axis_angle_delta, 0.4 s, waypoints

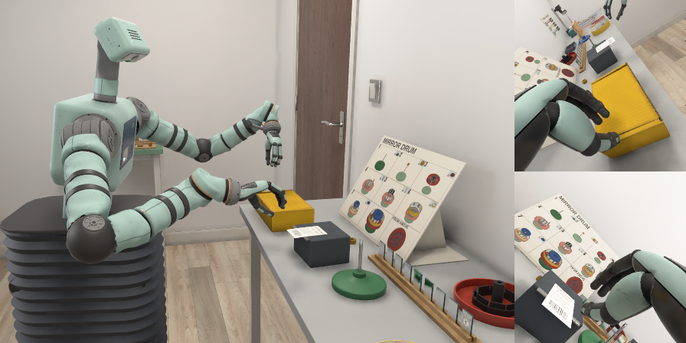R 514 -246 148, 63 13 -77, 75 16 64, 19, tips 13 23 105, 18 56 106, 3 55 105. L 552 214 160, -16 -15 -97, -38 92 -8, 22, tips 13 -22 104, 17 -56 105, 3 -56 105. Base. Camera 383 -1323 515, 8 97 -24, 100 -8 0

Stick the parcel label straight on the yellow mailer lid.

right position: 2.0 0.5 -5.7; rotation: 0.28 -0.95 -0.13 3.8; gripper: 2.0; thumb: 0.0 0.0 0.0; index: 0.0 0.0 0.0; middle: 0.0 0.0 0.0
left position: 0.0 0.0 0.0; gripper: 2.2; thumb: 0.0 0.0 0.0; index: 0.0 0.0 0.0; middle: 0.0 0.0 0.0
base: 0.0 0.0 0.0
